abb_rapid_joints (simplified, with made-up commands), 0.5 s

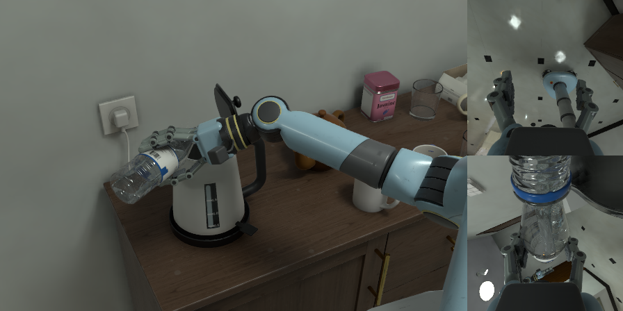R joints 15 38 82 91 -46 49, 615 -385 250, 80 51 -33, -42 7 -90, 61. L joints 53 0 62 0 -115 0, 614 241 252, 0 0 -100, 0 -100 0, 104. Torso joints 558. Camera 118 247 849, 37 -71 -59, -89 -45 -3
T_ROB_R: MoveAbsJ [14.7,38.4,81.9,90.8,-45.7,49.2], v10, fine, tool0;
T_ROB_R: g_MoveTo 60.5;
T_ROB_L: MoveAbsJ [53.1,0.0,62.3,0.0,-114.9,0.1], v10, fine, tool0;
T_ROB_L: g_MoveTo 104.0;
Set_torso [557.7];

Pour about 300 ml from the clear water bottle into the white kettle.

T_ROB_R: MoveAbsJ [14.8,38.5,81.6,92.1,-45.7,49.3], v20, fine, tool0;
T_ROB_R: g_MoveTo 58.9;
